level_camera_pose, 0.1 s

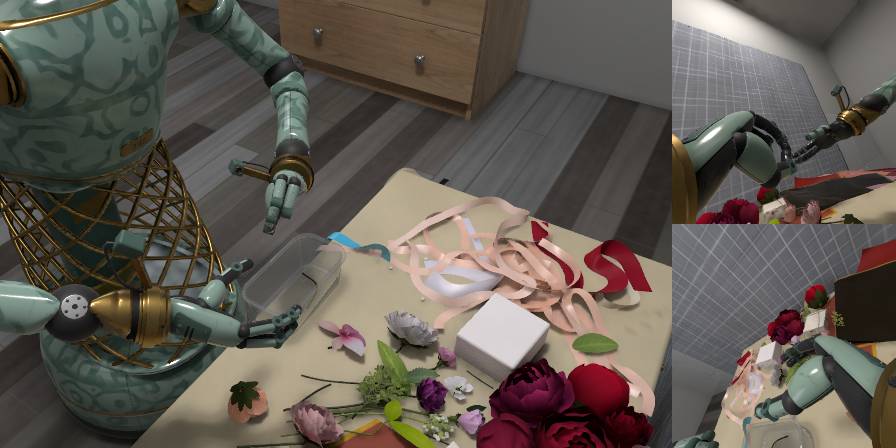R -80 498 461, 61 16 77, 70 35 -62, 65, tips 13 0 105, 18 78 106, 4 78 106. L -88 506 569, -22 36 -91, -35 84 42, 0, tips 15 -34 90, 18 -41 91, 5 -38 52. Camera 1069, -1 65 76, 100 1 0
R480624365561516577570535438065t500500500i500500500m500500500 L478626392478536409465584542000t500500500i500500500m500500500

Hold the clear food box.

R478626363559532574567532433067t500499500i500501500m500501500 Lt500499499i499501499m500500502
